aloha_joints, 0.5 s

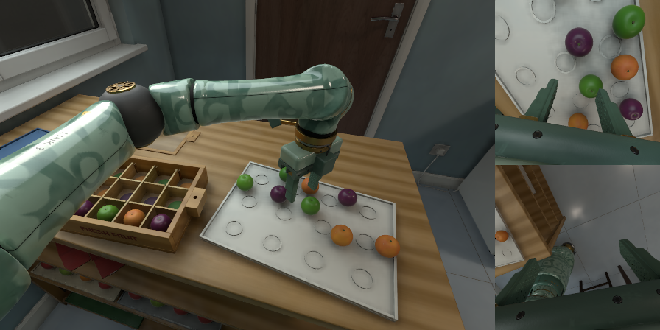R joints 137 52 -99 76 -131 143 148, 542 -384 303, 0 0 -100, 0 -100 0, 110. L joints 100 22 -84 86 125 -116 -18, 558 86 86, -1 1 -100, 86 -51 -1, 53. Torso joints 215. Base. Head 26 41. Camera 198 37 455, 68 33 -66, 44 -90 0
[1.750, 0.377, -1.470, 1.496, 2.188, -2.029, -0.315, 0.48, 2.382, 0.915, -1.737, 1.331, -2.287, 2.504, 2.590, 1.00, 0.215, 0.000, 0.000, 0.000, 0.455, 0.718]

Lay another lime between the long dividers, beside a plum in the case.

[1.719, 0.287, -1.458, 1.369, 2.127, -2.004, -0.369, 0.48, 2.382, 0.915, -1.737, 1.330, -2.286, 2.504, 2.590, 1.00, 0.215, 0.000, 0.000, 0.000, 0.455, 0.718]
